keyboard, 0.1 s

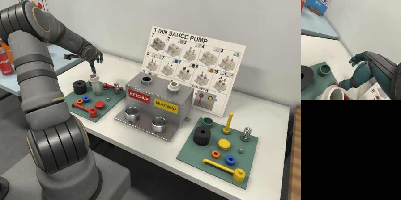R -227 497 902, 2 97 24, 18 -24 96, 58, tips 13 4 105, 20 74 105, 5 75 105. Base. Camera 616, 1 60 80, 100 -2 0

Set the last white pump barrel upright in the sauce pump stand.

> a3 r1 s6 k3 e3 j1
